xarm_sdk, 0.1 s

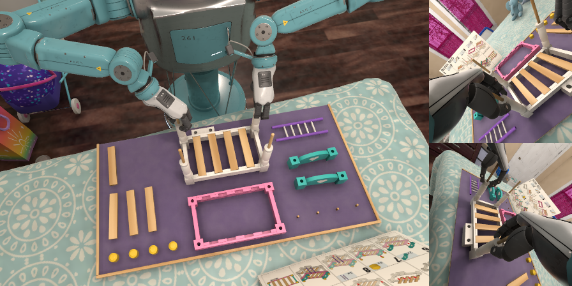R 477 -117 165, 0 -1 -100, 65 76 -1, 17, tips 15 31 124, 24 63 125, 6 63 125. L 479 118 165, 0 0 -100, -100 4 0, 17, tips 16 -30 124, 24 -63 125, 6 -62 125. Base. Camera 916 -65 876, -45 5 -89, 18 98 -3
right.set_servo_cartesian([477.0, -116.8, 165.4, -179.5, 0.3, 139.5])
right.set_gripper_position(150)
right.move_thumb(14.7, 30.8, 124.3)
right.move_index(23.8, 62.8, 125.2)
right.move_middle(6.4, 62.7, 125.1)
left.set_servo_cartesian([479.1, 117.9, 165.0, -180.0, 0.0, -92.3])
left.set_gripper_position(151)
left.move_thumb(15.6, -30.4, 124.0)
left.move_index(23.6, -62.8, 125.2)
left.move_middle(5.7, -62.2, 124.8)
base.move(0.0, 0.0, 0.0)

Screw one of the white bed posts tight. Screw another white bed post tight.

right.set_servo_cartesian([476.2, -116.6, 165.4, -179.9, 0.1, 118.5])
right.set_gripper_position(18)
right.move_thumb(16.6, 40.7, 121.9)
right.move_index(22.8, 57.3, 123.5)
right.move_middle(6.2, 58.2, 124.0)
left.set_servo_cartesian([478.5, 119.2, 165.0, -180.0, 0.0, -113.3])
left.set_gripper_position(21)
left.move_thumb(14.9, -39.5, 121.2)
left.move_index(23.3, -58.9, 123.7)
left.move_middle(5.7, -58.2, 123.3)
